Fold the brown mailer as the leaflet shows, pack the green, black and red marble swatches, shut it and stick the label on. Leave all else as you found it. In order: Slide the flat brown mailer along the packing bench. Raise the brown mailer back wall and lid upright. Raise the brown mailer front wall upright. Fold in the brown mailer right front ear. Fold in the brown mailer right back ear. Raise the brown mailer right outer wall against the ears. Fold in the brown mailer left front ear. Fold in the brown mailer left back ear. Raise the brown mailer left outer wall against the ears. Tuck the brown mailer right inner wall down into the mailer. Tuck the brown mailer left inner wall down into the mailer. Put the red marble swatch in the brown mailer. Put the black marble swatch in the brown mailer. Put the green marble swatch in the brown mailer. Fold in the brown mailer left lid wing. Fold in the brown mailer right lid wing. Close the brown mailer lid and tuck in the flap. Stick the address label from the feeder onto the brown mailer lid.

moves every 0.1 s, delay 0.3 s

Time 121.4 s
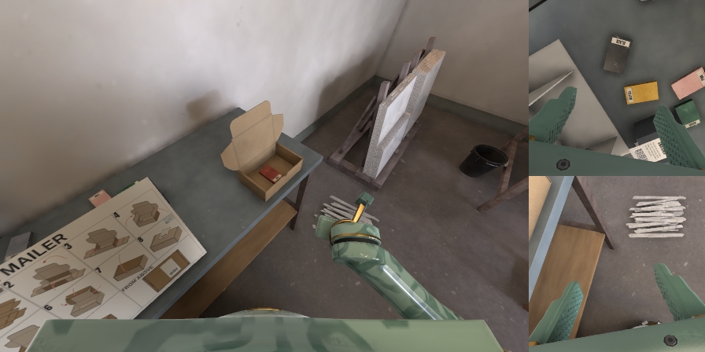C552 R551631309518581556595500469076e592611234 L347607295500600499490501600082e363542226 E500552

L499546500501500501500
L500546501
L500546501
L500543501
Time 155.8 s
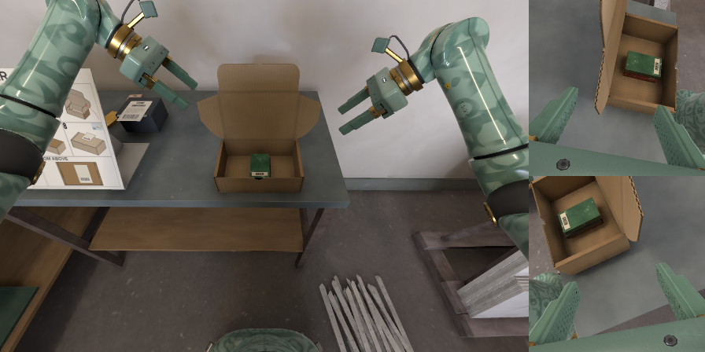C552 R548576355436576507515503599080e600566289 L458565361567574500500500400080e407553297 E500552

R497495504
hold
hold
R486515499 L504522499
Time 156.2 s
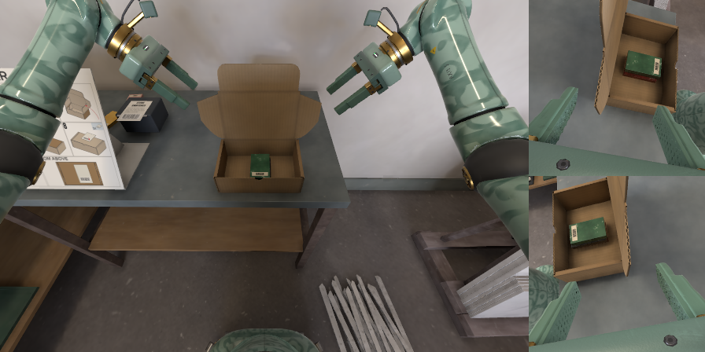C552 R544570361433574499499500600080e592558296 L458565361567574500500500400080e407553297 E500552

R474529499 L509541499
R478525500e486520499 L509535500
R488513499 L508516500
R495505498 L506505498
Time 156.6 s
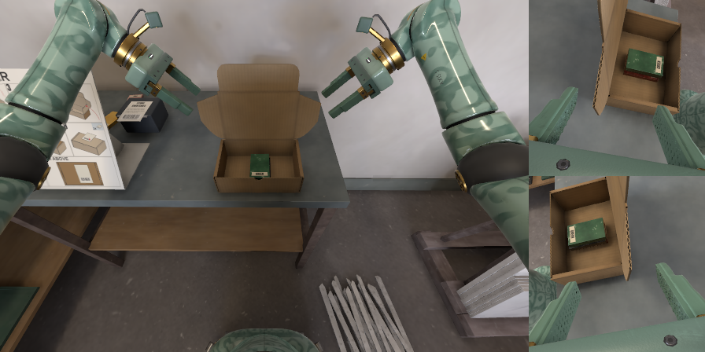C552 R539576361433574500500500600080e589563296 L460575361567574500500500400080e408559296 E500552

hold
hold
R500500499500500500460 L499499500500500500460
R500499499500500500460 L500499499500500500460
